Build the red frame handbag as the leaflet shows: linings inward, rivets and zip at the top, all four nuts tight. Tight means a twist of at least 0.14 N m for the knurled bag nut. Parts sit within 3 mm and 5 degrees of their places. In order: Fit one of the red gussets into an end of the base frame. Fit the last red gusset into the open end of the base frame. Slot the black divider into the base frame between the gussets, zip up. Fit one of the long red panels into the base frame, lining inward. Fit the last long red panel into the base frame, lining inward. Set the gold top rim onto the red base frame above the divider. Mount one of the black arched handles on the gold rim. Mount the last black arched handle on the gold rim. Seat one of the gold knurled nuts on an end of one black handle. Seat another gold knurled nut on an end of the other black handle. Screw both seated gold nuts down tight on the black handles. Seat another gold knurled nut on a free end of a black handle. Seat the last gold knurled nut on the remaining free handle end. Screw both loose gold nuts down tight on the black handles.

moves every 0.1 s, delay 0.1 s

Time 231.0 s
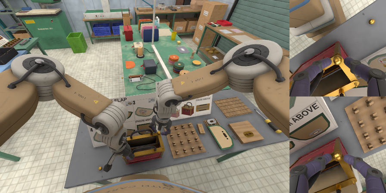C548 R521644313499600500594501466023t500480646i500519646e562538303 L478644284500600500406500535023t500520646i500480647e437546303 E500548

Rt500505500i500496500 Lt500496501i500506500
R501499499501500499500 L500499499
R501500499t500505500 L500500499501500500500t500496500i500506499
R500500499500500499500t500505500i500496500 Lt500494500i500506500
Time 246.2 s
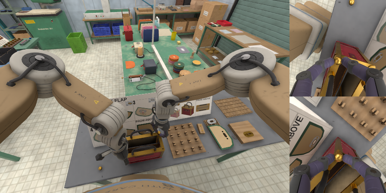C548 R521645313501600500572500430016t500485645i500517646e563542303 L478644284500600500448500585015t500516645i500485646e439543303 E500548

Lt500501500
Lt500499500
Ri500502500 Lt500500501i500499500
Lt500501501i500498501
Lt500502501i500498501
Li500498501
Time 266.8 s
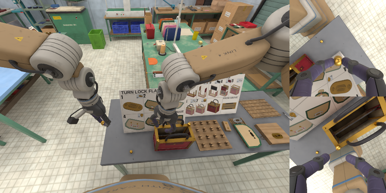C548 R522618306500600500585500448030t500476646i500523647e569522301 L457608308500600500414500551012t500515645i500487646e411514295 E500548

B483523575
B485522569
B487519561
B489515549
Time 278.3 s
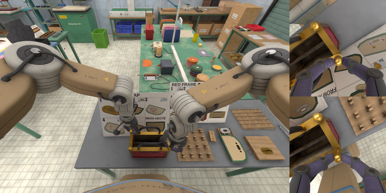C548 R532640292500600501586500449012t500485645i500514646e574541304 L484640312500600500414500551012t500516645i500487646e441539303 E500548

L500499499
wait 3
R501503500 L501502500
R502506501500500499500 L502505501
R502504501 L501504500
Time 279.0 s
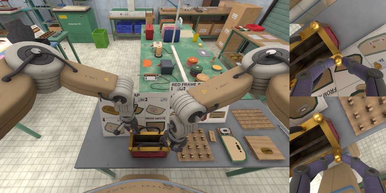C548 R533641292500600501586500449012t500485645i500514646e575542304 L484641313500600500414500551012t500516645i500487646e442540303 E500548

L500501499501500500500
R500499499
hold
hold
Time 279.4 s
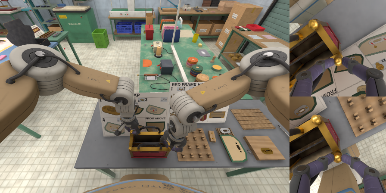C548 R533642293501600501586499449012t500485645i500514646e574542304 L485642313500600501414500551012t500516645i500487646e442540303 E500548

hold
L500498500
L501498500
hold
hold
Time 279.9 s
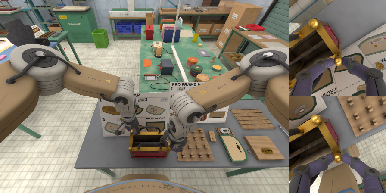C548 R533642293501600501586500449012t500485645i500514646e574542304 L485642313500600501414500551012t500516645i500487646e442540303 E500548

hold
L499499498
R499498498
hold
L499499499
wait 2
R500501499499500501500 L499501498
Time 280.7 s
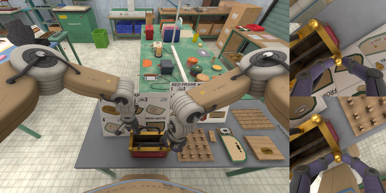C548 R533642293501600501586500449012t500485645i500514646e574542304 L485642313500600501414500551012t500516645i500487646e442540303 E500548

R500504499 L499503498
R500505499 L500505499
R499504499 L500504499
R499502499 L499502499
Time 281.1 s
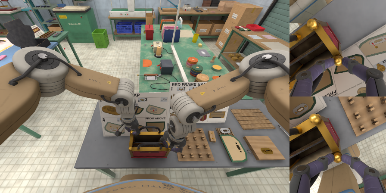C548 R533644293500600500586500449012t500485645i500514646e575544304 L485644313500600501414500551012t500516645i500487645e442542303 E500548

hold
hold
R500500499500523500500 L500500499500523500500e506494500
R500500499500546500500 L500500499500546500500
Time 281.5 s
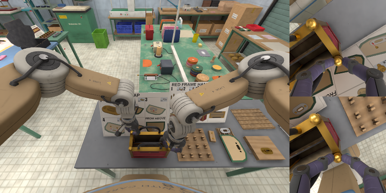C548 R533644293500600500580500440012t500485645i500514646e575544304 L485644313500600501420500560012t500516645i500487645e443541303 E500548

R500499499500557500500e503507499 L500500498500557500500
R500499499500559499500 L499499499500559500500e505493499
R500499499500559499500 L499499499500559501500e502500500
R499500499500559499500 L500500499500559501500e501505500
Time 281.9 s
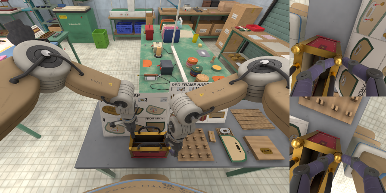C548 R533645293500600500511499401012t500485645i500514646e576548303 L484645313500600500488500599012t500516645i500487645e445539303 E500548

R500500499500559500500 L500500499500559501500
R500499499500559500500e502503499 L500499499500559500500e501499499
R500499499500558500500e499499500 L500499499500558500500e500502500
R500499500500553499500 L500499499500553500500
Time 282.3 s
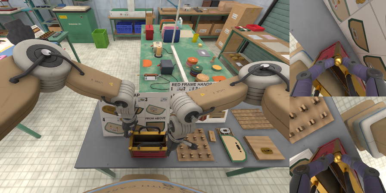C548 R533644293500600499434500425012t500485645i500514646e577549303 L484644313499600500566500575012t500516645i500487645e445538303 E500548

R500499500500535500500 L500499499500535500500e501500500
R500499499500514500500 L501499499500514500500
hold
hold
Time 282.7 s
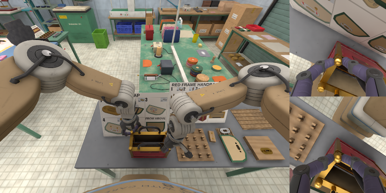C548 R533645293500600499414500449012t500485645i500514646e578551303 L484645313499600500586500551012t500515645i500487645e445538302 E500548

R500497500t500509497i500487495 L501497499t500491497i500513495
R500495500t500503499i500495499 L501495499t500497499i500505499
R500495499t500499500i500501500 L501495499t500501500i500499500
R500496499500496500500t500497500i500503500 L500496498500496500500t500503500i500497500
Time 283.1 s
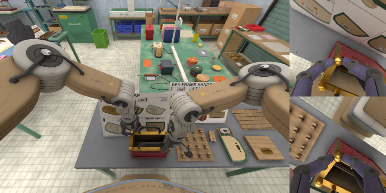C548 R533644293500600499414500449014t500484646i500515647e578550303 L485644313499600500586500551014t500516646i500485647e445537302 E500548

R500497498500477500500t500497499i500503499 L500497498500476500500t500503500i500498499
R500499498500456500500 L499498498500455500500
R499499498500444501500t500499500i500502500 L499499499501444500500
R499499499500442501500t500499501i500502501e495490501 L499499499501443500500t500501500i500498500
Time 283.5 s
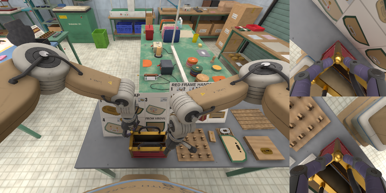C548 R533643293500600499451499413020t500481645i500518646e577548303 L485643313499600500549500587019t500519646i500483646e443541303 E500548

R500499499500441501500t500499501 L499499499501442500500t500501500i500497501
R500498499500442501500t500499500i500502500 L499499499500442500500t500501500
R500498499500442501500t500499500i500501500 L500499499500441500500e498513500
R500499498501442500500 L500499498500442500500t500501500
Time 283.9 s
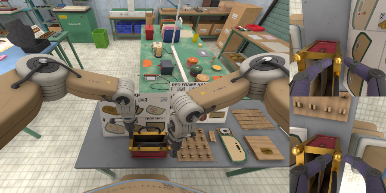C548 R533643293500600499531499405023t500480646i500520646e576544304 L485643313499600500469500595022t500520646i500481646e440546303 E500548

R500499498501441500500e494488501 L500499498501442500500
R499498499500445501500 L500499498501445500500
R499498499500465501500 L499499499501465500500
R500499499500486500500 L500499499500486500500
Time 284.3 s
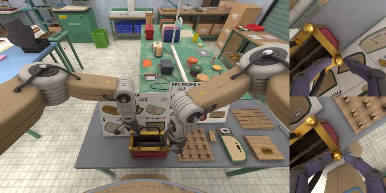C548 R533643293500600499585500448023t500480646i500520647e574540304 L485643313499600501414499552023t500521646i500481647e439551302 E500548

hold
R500499499500500500500 L500499499500500500500
hold
Rt500505500i500495500 Lt500496500i500505500
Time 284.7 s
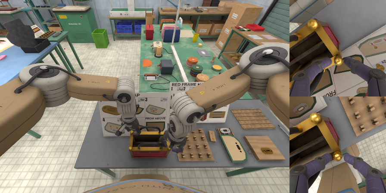C548 R533643293500600499587500450023t500480646i500520647e573540304 L485643313499600500413499549023t500521646i500481647e439551302 E500548

L499498499500500499500
R500499499501500500500i500495500 Lt500496500i500505500
Rt500505500i500495500 L499499500500500499500t500496500i500505500
Rt500501500i500498500 Lt500496500i500501500
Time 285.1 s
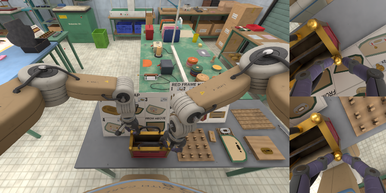C548 R533643293500600500587500450014t500484646i500515647e573540304 L484643313500600500413500550015t500516646i500485647e438551303 E500548

Rt500510496i500485494 L499499499t500497499i500507497
R500499499500504500500t500519490i500472485 L499499499500504500500t500488495i500522490
R500499499500523500500t500524486i500465478 L500499499500523500500t500479489i500534481
R500500499500544500500t500523488i500467480 L499499499500544500500t500477487i500536478
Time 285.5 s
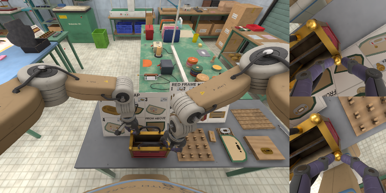C548 R533643293500600500580500440009t500487645i500512645e574540304 L484643314500600500420500560010t500514645i500487646e438550303 E500548

R499500499500556500500t500523488i500467481 L499499499500556500500t500477488e505486501
R500500499500558499500t500521490i500469483 L499500499500558500500i500534480
R500501499500559499500t500517492i500474487 L499500499500560500500
R500502499500560500500t500511496i500481491e503510499 L499499499500560500500
